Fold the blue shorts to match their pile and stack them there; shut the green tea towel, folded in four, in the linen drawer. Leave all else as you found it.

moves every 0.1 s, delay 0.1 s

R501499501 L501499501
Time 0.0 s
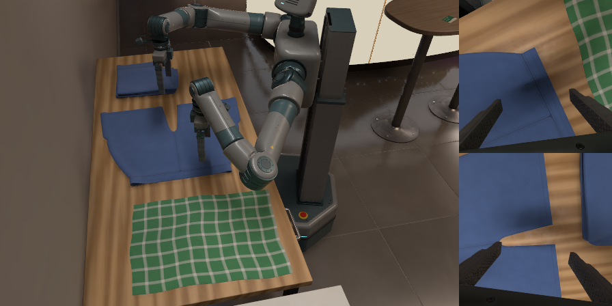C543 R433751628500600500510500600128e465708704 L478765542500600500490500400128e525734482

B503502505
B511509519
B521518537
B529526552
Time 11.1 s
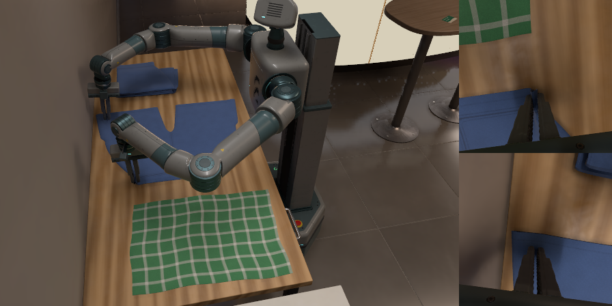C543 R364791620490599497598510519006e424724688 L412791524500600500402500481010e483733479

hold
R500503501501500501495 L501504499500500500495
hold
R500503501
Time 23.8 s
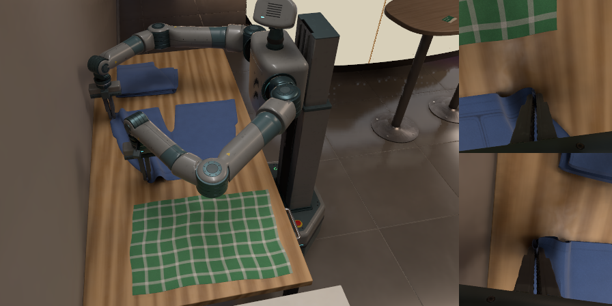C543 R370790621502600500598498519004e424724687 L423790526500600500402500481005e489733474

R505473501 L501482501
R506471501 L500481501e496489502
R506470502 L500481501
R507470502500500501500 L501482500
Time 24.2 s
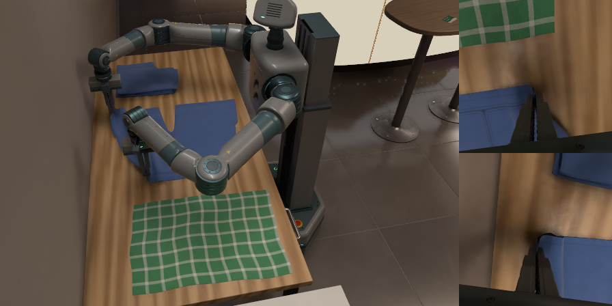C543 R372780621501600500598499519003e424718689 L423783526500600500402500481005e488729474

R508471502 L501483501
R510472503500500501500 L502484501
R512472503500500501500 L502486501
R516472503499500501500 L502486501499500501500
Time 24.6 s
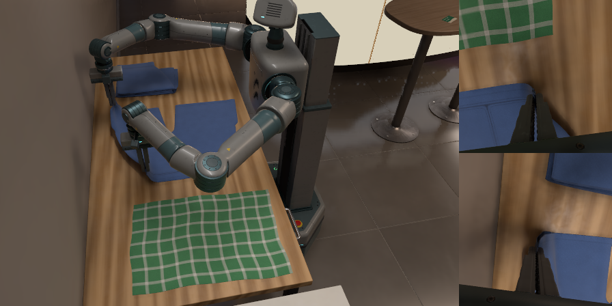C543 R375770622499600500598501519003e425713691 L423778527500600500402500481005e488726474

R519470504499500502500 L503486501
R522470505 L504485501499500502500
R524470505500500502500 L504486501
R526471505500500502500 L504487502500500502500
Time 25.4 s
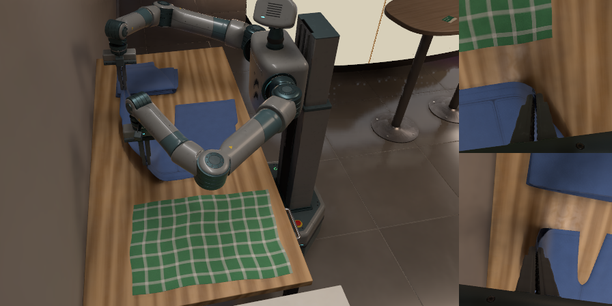C543 R391752625493600498598507519003e428703702 L425770527495600499402495481005e490723473

R530484507500500502500 L505492501
R532485507500500502500 L505493501500500503500
R535485507500500502500 L506493501500500503500
R536486508499500503500 L507493502499500504500
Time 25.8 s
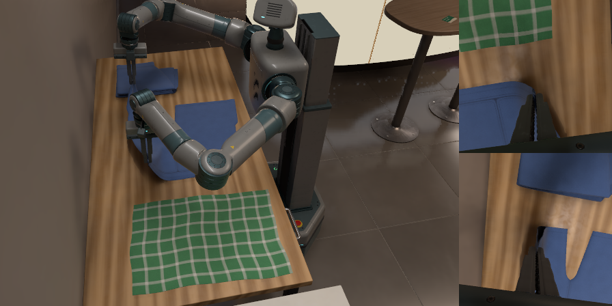C543 R400747627491600498598510519003e430700706 L426768527493600499402493481005e490722472

R536487508 L506493502499500504500
R534489508499500502500 L506494502499500504500
R530491506500500501500 L505495501
R523493505500500501500 L504496501500500502500
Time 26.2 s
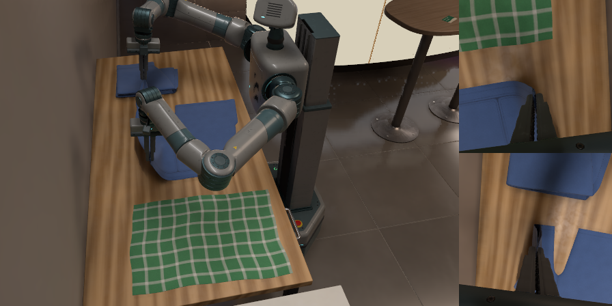C543 R413743629487599497597513519003e433697713 L428766528488599498403488481005e493721470

R516495503500500501500 L503497501500500502500
R509497502
hold
R502499501 L501499500
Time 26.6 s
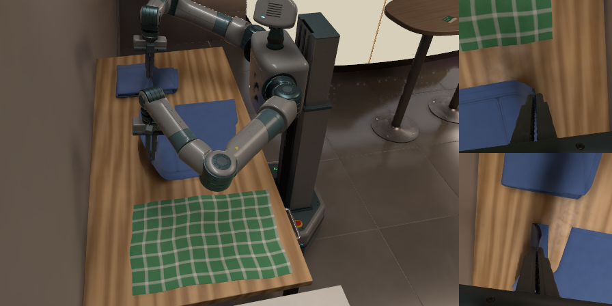C543 R417742630486599497597514519003e434696714 L429765528486599498403486481005e494721470

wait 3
B499500500
B492500500
B478500500
B462500500
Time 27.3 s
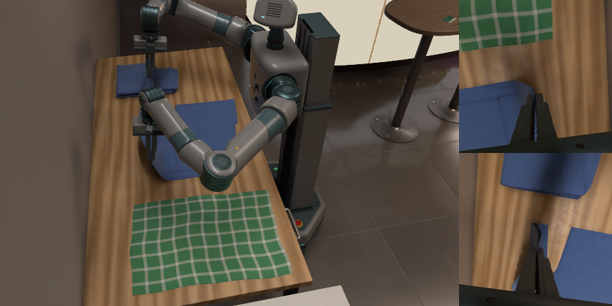C543 R417742630487599497597514519003e435696714 L429766528487599498403487481005e495721470

B450500500
B443500500
B442500500
B447500500
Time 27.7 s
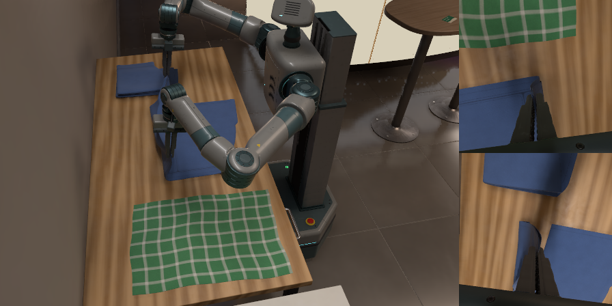C543 R437741634486599497597514519003e454696718 L449765532486599498403486481005e514721474

B456500500
B469500500
B485500500
hold
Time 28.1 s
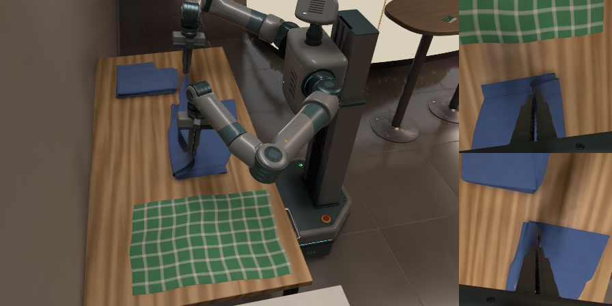C543 R456742638486599497597514519003e472696721 L468765536486599498403486481005e532722478

hold
hold
hold
hold
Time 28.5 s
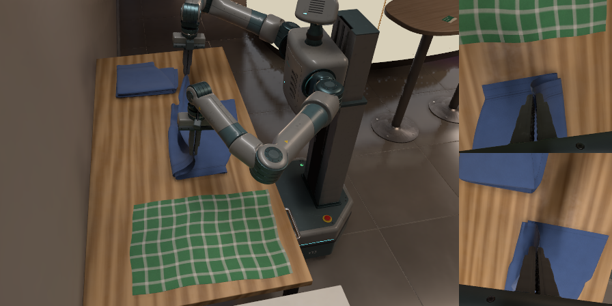C543 R455743638487599497597513519003e473696722 L467766536487599498403487481005e533722478

hold
hold
hold
hold
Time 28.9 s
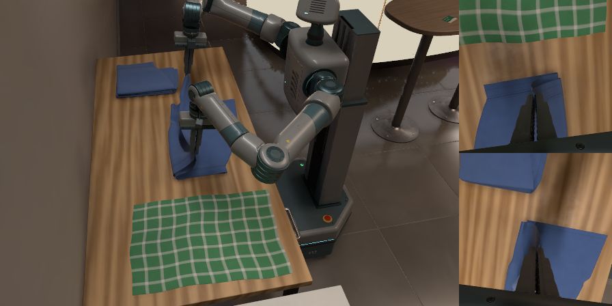C543 R456742638486599497597514519003e473696722 L468765536486599498403486481005e533721478

hold
hold
hold
R500499500 L500499500
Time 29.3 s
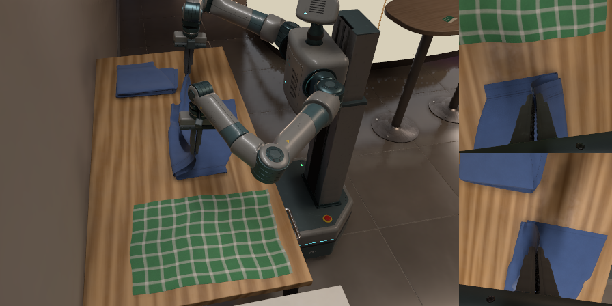C543 R456742638486599497597514519003e473696722 L468765536486599498403486481005e533721478

R499499499 L499499499 B498499500
R498499498 L498499498 B497498500
R497499497 L497499497 B495497500
R496499496 L496498496 B494496500
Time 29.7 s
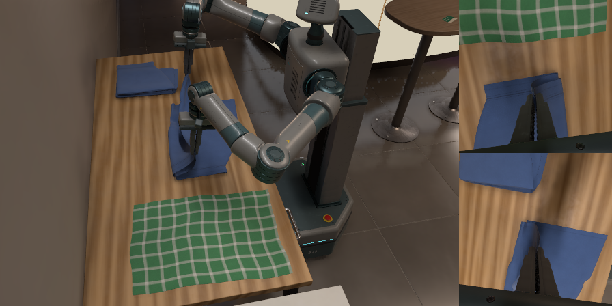C543 R456742638486599497597514519003e473696722 L468765536487599498403486481005e534721478

R494500494 L494499494 B493496500
R493499493 L493498493 B493495500
R492499492 L492499492 B491495500
R491499491 L491499491 B490494500
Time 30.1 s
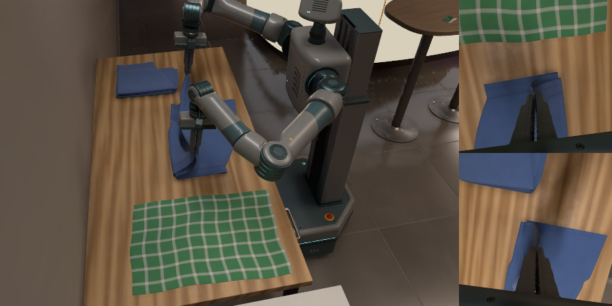C543 R456742638487599497597514519003e475696722 L469765536487599498403487481005e537722481

R491499491 L491499490 B489493500
R490498490 L489498489 B489493500
R488499490 L488499489 B488493500
R487499488 L487499488 B487492500
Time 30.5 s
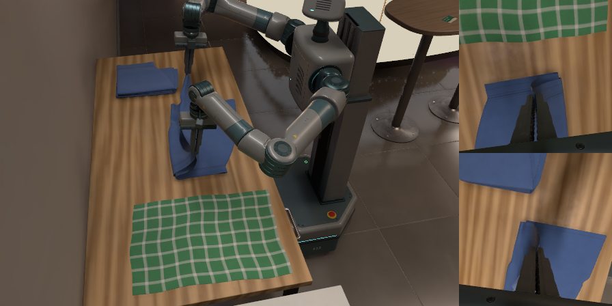C543 R457742638487599497597514519003e477696722 L469765536487599498403487481005e540722484

R487499487 L487499487 B487491500
R487499487 L487498487 B486491500
R486499487 L486498487 B486491500
R486499486 L486499486 B485491500
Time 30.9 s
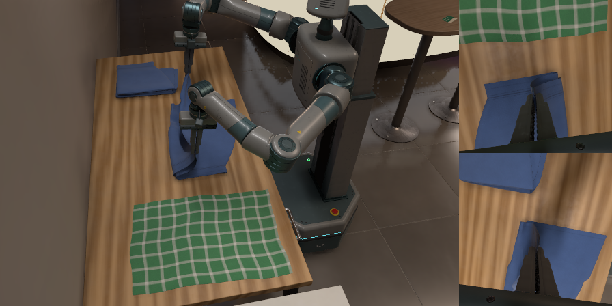C543 R457742638487599497597513519003e481696721 L469765536487599498403487481005e544722489

R486498486 L486498486 B485491500
R486499486 L486499486 B485491500
R486499487 L486498486 B486491500
R486500487 L485499487 B486491500
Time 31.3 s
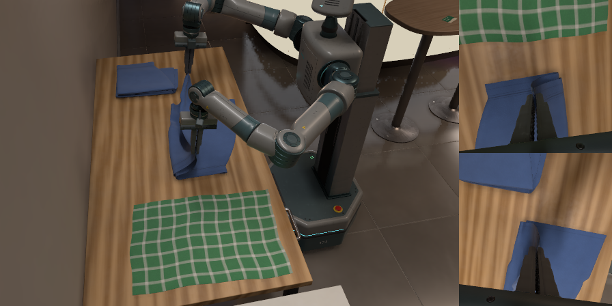C543 R457742638487599497597514519003e485696720 L469765536487599498403487481005e548722495

R486499487 L486499487 B486491500
R486499487 L487499487 B486492500
R487498488 L488498487 B487492500
R488499488 L488498487 B487492500
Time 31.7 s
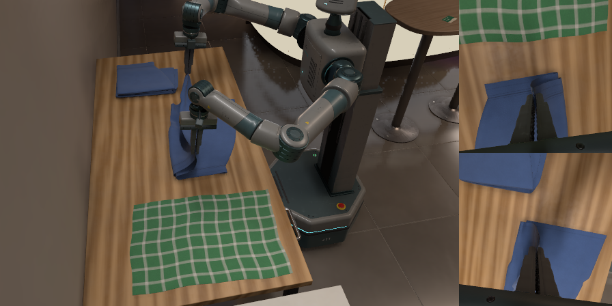C543 R457742638487599497597514519003e489696719 L469765536487599498403487481005e551722501

R488499489 L488498488 B488492500
R489499490 L488498490 B489493499
R490499490 L489498491 B490494500
R490499491 L490499491 B490494500
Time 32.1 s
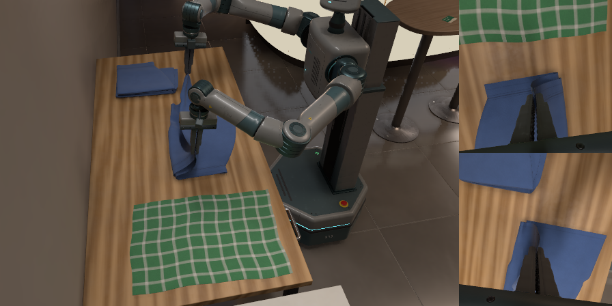C543 R456742638487599497597514519003e493696718 L469765536487599498403487482005e554721507

R492499492 L492499491 B491495500
R493498494 L494498493 B493495500
R494498495 L495498495 B494496500
R495499495 L495499496 B495497500
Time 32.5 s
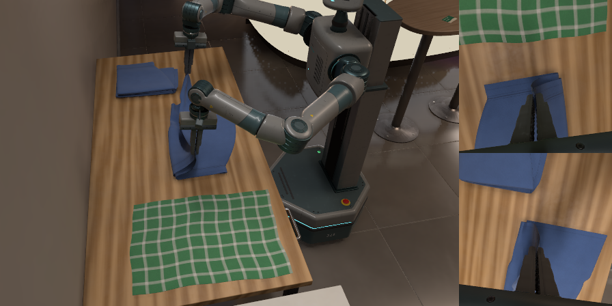C543 R456742638486599497597514519003e496696717 L469765536487599498403486481005e556721511

R496499497 L496499497 B496498500
R498499498 L498498497 B497498500
R499499499 L499498499
hold
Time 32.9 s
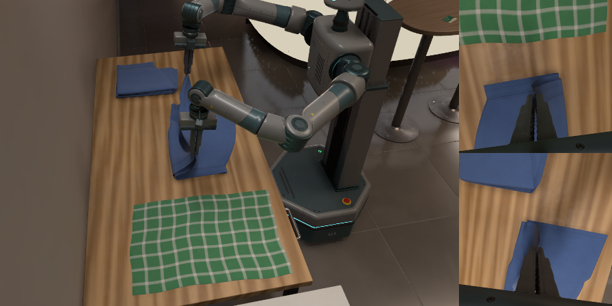C543 R456742638486599497597514519003e497696716 L469765536487599498403486481005e556721513

hold
hold
hold
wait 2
R503500502500500501500 L502499501500500501500
